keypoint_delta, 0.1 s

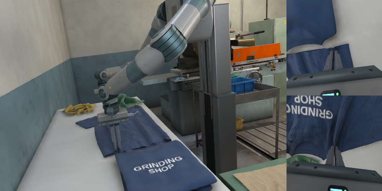R -307 445 1508, 0 100 0, -97 0 -24, 5. L -167 445 930, 0 100 0, -97 0 -23, 6. Base. Camera 1287, -3 23 97, 99 11 0

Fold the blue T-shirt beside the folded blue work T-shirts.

R501461503503498500511500502 L501461498503500500512498502 B500500500
